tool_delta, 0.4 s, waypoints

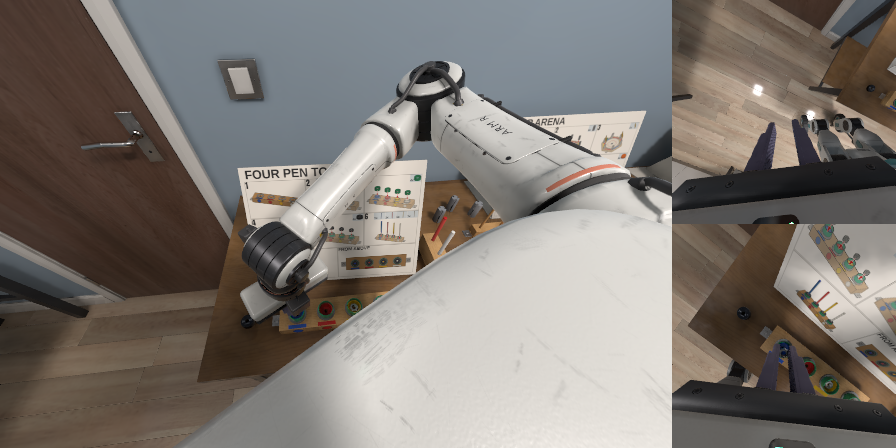R -90 482 171, -9 99 12, 81 0 59, 16. L -491 258 -85, 0 100 0, 76 0 65, 30. Base. Head -34 51. Camera 566, 0 77 63, 100 0 0

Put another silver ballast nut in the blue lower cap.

R499500504500500500484 L499501500 B500500500 E500500
